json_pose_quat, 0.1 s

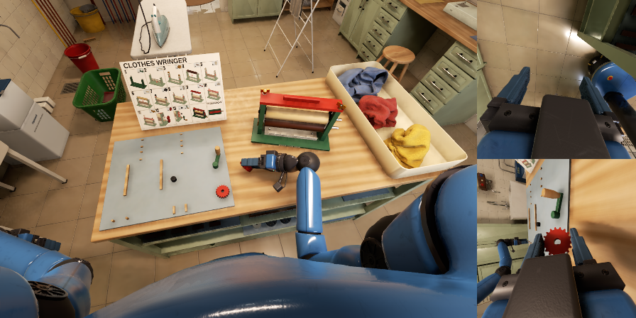R 480 -117 910, 40 79 -46, 19 -56 -81, 49. L 322 670 797, 0 0 -100, 0 -100 0, 94. Base. Head -10 58. Camera 99 -12 1572, 52 -9 -85, -17 -99 0
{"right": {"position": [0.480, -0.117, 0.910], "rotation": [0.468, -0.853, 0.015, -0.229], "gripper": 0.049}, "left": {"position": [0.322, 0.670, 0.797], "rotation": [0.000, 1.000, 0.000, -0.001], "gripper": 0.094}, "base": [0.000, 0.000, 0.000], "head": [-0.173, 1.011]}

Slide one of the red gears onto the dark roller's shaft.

{"right": {"position": [0.461, -0.154, 0.911], "rotation": [0.473, -0.850, 0.077, -0.219], "gripper": 0.041}, "left": {"rotation": [0.000, 1.000, 0.000, 0.000]}, "head": [-0.174, 1.011]}
